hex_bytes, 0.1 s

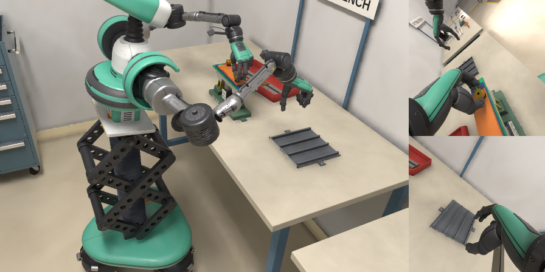R 328 676 1137, 1 100 0, 91 -1 40, 65, tips 15 6 125, 24 86 126, 6 87 125, -10 40 66, -21 39 59. L 155 707 1417, 1 100 1, -43 -1 90, 20, tips 16 -28 124, 24 -63 126, 6 -62 125, -10 -42 56, -22 -42 51. Base. Camera 1750, 1 58 81, 100 -2 0

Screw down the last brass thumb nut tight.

8008008008008008005128008008008008008008008008008008008008008008007FB8007FC8067FDA5DF23800800800800800800800800800800800800800800800800800800
